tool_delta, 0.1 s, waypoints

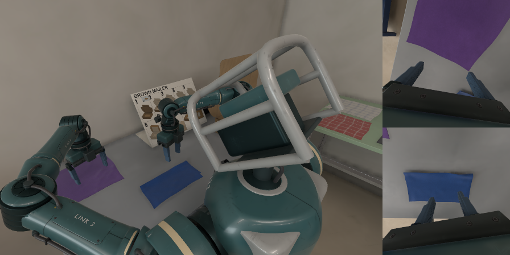R -85 500 621, 1 100 0, 56 0 83, 54. L -391 518 544, 1 100 0, 56 0 83, 104. Base. Camera 624, -1 52 86, 100 2 0

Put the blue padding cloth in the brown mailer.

R497482500500500521500 L511489501500500521505 B500500500
